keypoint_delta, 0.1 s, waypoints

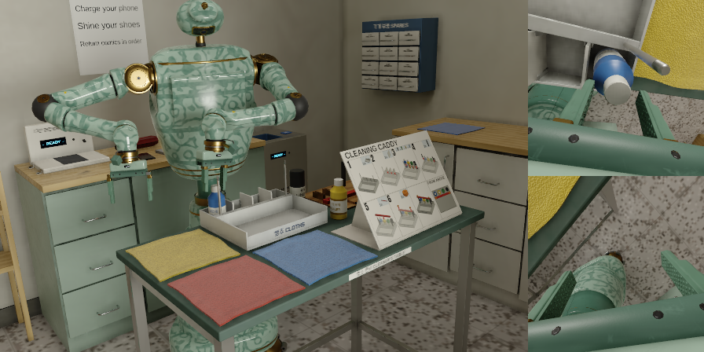R -455 496 1548, 2 99 -16, -100 0 -9, 110. L -185 472 1552, -8 99 -11, -79 -13 -59, 54. Base. Camera 610, -1 27 96, 100 5 0

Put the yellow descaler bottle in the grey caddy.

R500500500 L499479499503500502503499502 B500500500
